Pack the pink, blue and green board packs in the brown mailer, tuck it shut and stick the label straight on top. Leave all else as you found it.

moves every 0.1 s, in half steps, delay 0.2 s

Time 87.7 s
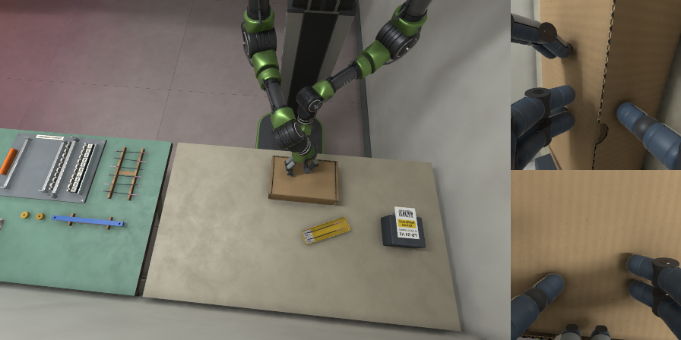C569 R542725340500598480401497489051t500465646i512533646m488534646e500653430 L544728355495554416503584554033t500526646i512476647m488476646e616653433

R498428496504506500500t500506499i500496500m500496500 L540466558t500502500
R486418479510514497500t500515496i500489498m500489498 L575452547
R465432447518524496500t500501500i500500501m500499500 L608442516
R450456422522528496500i500503501 L628442476500502502500
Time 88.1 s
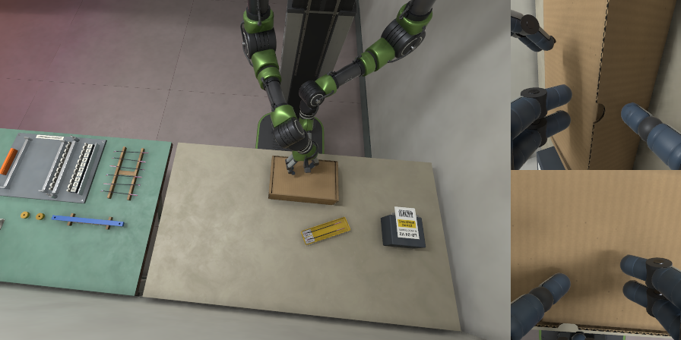C569 R541718340499598482400497490039t500472645i512527646m488528646e500653430 L547725361495554416503584553040t500529646i512473647m488472646e620652435

R448476419520526496500 L638448449
R460488438514518499500i500503500 L632456433498504504500
R475494466t500498500 L624466426496504504500
L617478422495506507500
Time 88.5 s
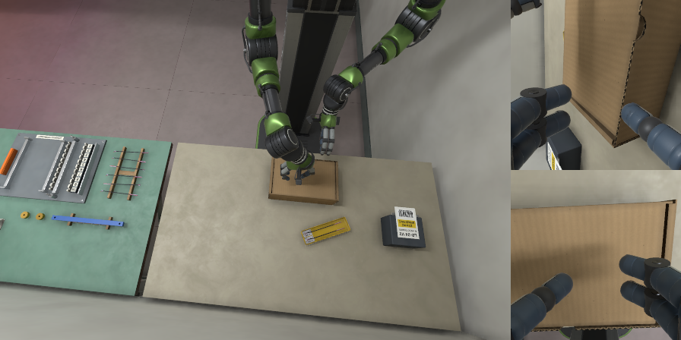C569 R534711328500600493400500505038t500472646i512527647m488527646e502651420 L568716357493554416503584554040t500530646i512472647m488472646e632648448

L613488419493506507500
L614500413491508507500
L616512407488508505500
L622524406486510505500
